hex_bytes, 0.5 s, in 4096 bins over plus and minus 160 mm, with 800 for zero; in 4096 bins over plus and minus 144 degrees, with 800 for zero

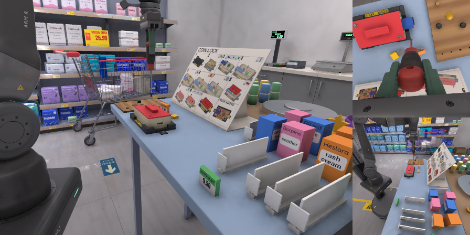R -94 19 784, 0 100 0, -37 0 93, 31. Base. Camera 266, 1 33 94, 100 -3 0

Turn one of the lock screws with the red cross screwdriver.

8486D17DB7FD801A40FFF800800800
